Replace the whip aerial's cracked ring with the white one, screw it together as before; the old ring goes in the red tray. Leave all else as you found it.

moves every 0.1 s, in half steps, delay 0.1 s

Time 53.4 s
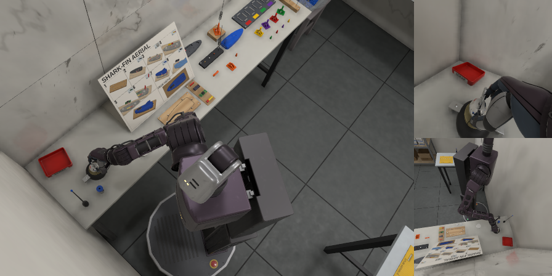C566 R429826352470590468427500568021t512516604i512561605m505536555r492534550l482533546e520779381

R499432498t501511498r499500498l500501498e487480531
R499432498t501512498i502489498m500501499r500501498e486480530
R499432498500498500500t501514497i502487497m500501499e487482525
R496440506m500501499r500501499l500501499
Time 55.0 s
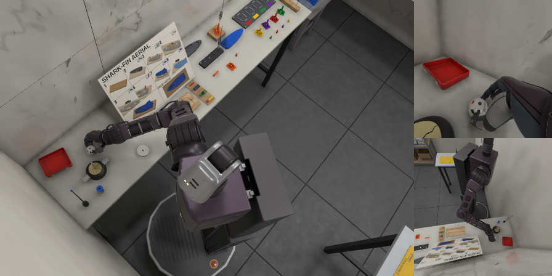C566 R421839374472590466423500564021t513516604i513561605m505538553r492535547l482535543e513775387

Rt500503500i500497500
R499502498t500499500i500501500
Rt500497500i500503500
Rt500495500i500506500
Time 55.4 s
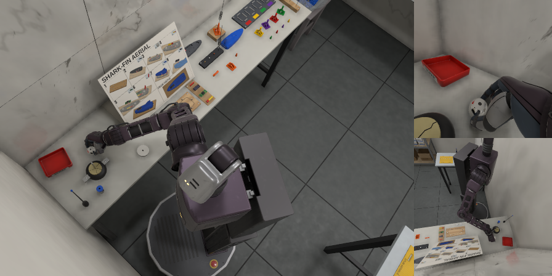C566 R421840374472590466423500564024t512514604i513563605m505538553r492535547l482535543e513775387

Rt500488500i500512500m500499504r500498502l500500502
Rt500488500i500513500m500500505r500499505l500498504
Rt500490499i500511499m500500505l500499503
Rt500499500i500502500m500500505r500500503l501499504
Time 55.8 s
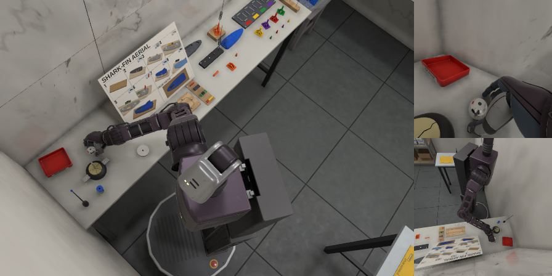C566 R421840374472590466423500564042t512502604i513577605m505537558r492534551l481534546e513775387

R501500497t500502500i500498500m500499504r500500502l501499503
Ri500496500
Rt500502500m500500502r500500502
Rt500506500i500495500m500500501r500500502l500500501
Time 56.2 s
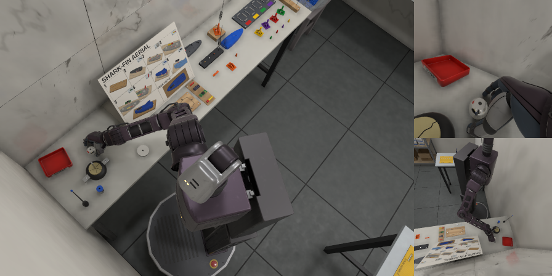C566 R421840374472590466423500564038t513504604i513574605m505536562r492534554l482533549e513775386

Rt500501500i500499500
Ri500501500r500500502
R499500498i500502500
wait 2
R499484498500496500500t500494500i500505500
R502466495500494500500t500493500
